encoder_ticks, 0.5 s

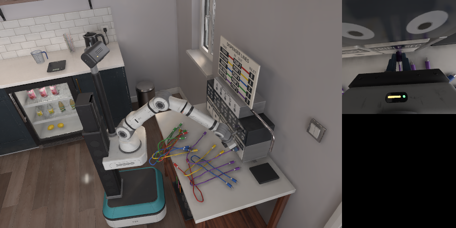R joints 25 40 80 28 37 -52, 739 -242 854, 50 8 -86, 15 -99 -1, 15. Torso joints 347. Base. Camera 279 -1244 1997, 6 78 -63, 99 -12 -6
2328,2504,2958,2365,2473,1454,15,347,0,0,2048

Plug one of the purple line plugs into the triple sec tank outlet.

2327,2506,2958,2372,2466,1449,0,346,0,0,2048
